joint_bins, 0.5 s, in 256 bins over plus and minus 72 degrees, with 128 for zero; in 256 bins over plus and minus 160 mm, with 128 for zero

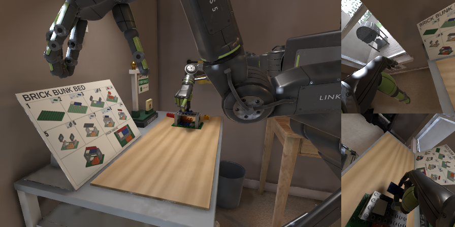R joints 81 98 -91 97 127 -64 -73, 348 -460 100, 1 2 -100, 49 87 2, 16, tips 17 26 107, 17 68 108, 6 45 63, -10 43 56, -22 42 51. L joints 75 -23 16 84 -31 -115 -13, 582 135 337, 0 0 -100, -100 0 0, 96, tips 15 12 123, 21 -106 124, 4 -106 125, -13 -107 122, -28 -104 102. Torso joints 343. Base. Camera 510 443 348, -9 -96 -27, -100 9 0

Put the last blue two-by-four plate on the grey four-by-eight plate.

127 123 127 105 135 114 105 1 128 128 128 128 128 128 128 128 128 128 128 128 128 128 128 128 128 128 128 128 128 128 255 128 128 128 128 128 128 128 128 128 128 128 128 128 128 128 128 128 128 128
